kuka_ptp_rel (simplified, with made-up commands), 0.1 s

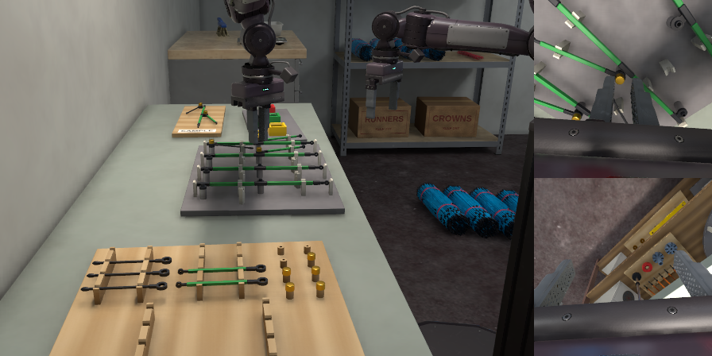R joints -17 5 -15 114 1 -97 14, 352 -149 81, 0 0 -100, 0 100 0, 110. L joints 67 47 -96 92 -67 -16 123, 448 234 77, 0 0 -100, 16 99 0, 18. Torso joints 819. Base. Camera -298 1130 412, 59 -73 -35, -78 -63 0

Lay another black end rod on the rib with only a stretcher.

L: PTP_REL {A1 -0.42, A2 2.97, A3 0.41, A4 1.39, A5 0.35, A6 0.10, A7 0.17}
